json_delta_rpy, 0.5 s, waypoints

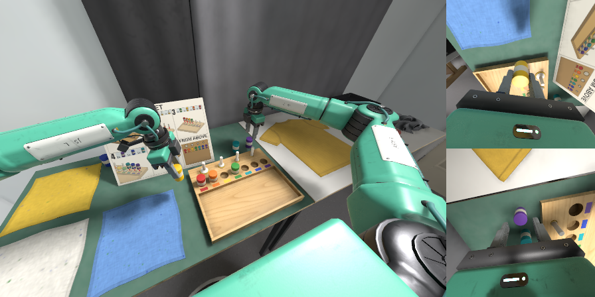R 646 -404 90, 1 1 -100, -100 0 -1, 53. L 493 -18 148, -6 -18 -98, 93 -36 1, 34. Base. Camera 133 -34 533, 69 -29 -66, -39 -92 0

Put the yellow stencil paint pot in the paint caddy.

{"right": {"position": {"x": 0.0, "y": 0.1, "z": 0.0}}, "left": {"position": {"x": -0.1, "y": -150.7, "z": -15.3}, "rotation": {"roll": 0.0, "pitch": 0.1, "yaw": -9.9}, "grip": 0.30}}
